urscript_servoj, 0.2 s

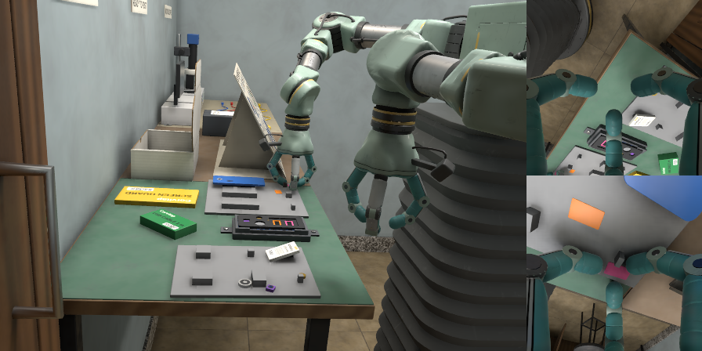R joints 96 48 -124 117 -121 72 -36, 415 -252 867, 0 0 -100, -5 -100 0, 26, tips 0 -21 133, 18 11 132, -18 11 132. L joints 80 52 -84 134 -133 113 107, 358 214 966, 0 0 -100, 47 88 0, 36, tips 0 26 133, 22 -13 133, -22 -13 133. Torso joints 409. Base. Camera 599 846 1235, -10 -95 -29, -99 8 7
servoj([1.6720, 0.8369, -2.1727, 2.0443, -2.1158, 1.2576, -0.6284]) # right
rq_move(208) # right
set_thumb([0.000, -0.021, 0.133]) # right
set_index([0.018, 0.011, 0.132]) # right
set_middle([-0.018, 0.011, 0.132]) # right
servoj([1.3990, 0.9049, -1.4728, 2.3445, -2.3228, 1.9737, 1.8674]) # left
rq_move(190) # left
set_thumb([0.000, 0.026, 0.133]) # left
set_index([0.022, -0.013, 0.133]) # left
set_middle([-0.022, -0.013, 0.133]) # left
set_torso([0.409])
set_base([0.000, 0.000, 0.0000])

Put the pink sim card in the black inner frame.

servoj([1.6689, 0.8361, -2.1740, 2.0406, -2.1156, 1.2550, -0.6296]) # right
rq_move(222) # right
set_thumb([0.000, -0.017, 0.133]) # right
set_index([0.014, 0.008, 0.132]) # right
set_middle([-0.014, 0.008, 0.132]) # right
servoj([1.3995, 0.9040, -1.4728, 2.3428, -2.3222, 1.9740, 1.8665]) # left
rq_move(191) # left
set_thumb([0.000, 0.027, 0.132]) # left
set_middle([-0.023, -0.013, 0.133]) # left
set_base([0.000, 0.000, -0.0001])
